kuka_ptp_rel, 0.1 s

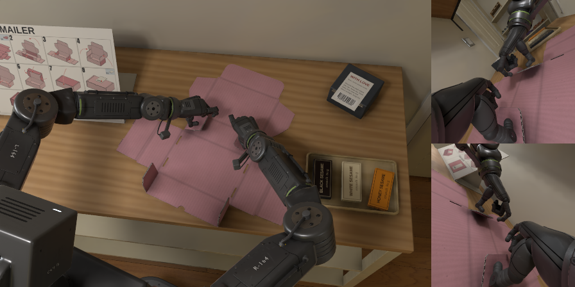R joints 81 30 -115 74 134 -6 -45, 631 -61 39, 20 25 -95, 61 72 32, 28, tips 13 12 90, 13 68 91, 5 37 62, -8 33 56, -18 32 50. L joints 83 26 -118 72 136 -3 -44, 636 43 39, 21 -24 -95, -62 71 -32, 28, tips 13 -12 90, 13 -68 91, 5 -36 62, -8 -33 56, -17 -33 50. Torso joints 769. Base. Camera 95 -316 1140, 39 24 -89, 42 -91 -6

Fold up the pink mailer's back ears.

R: PTP_REL {A1 0.35, A2 -1.24, A3 -1.87, A4 -0.66, A5 0.81, A6 1.27, A7 0.74}
R: GRIP(27.6)
L: PTP_REL {A1 -0.63, A2 -0.49, A3 0.16, A4 -0.80, A5 -2.71, A6 -0.17, A7 2.64}
L: GRIP(27.9)
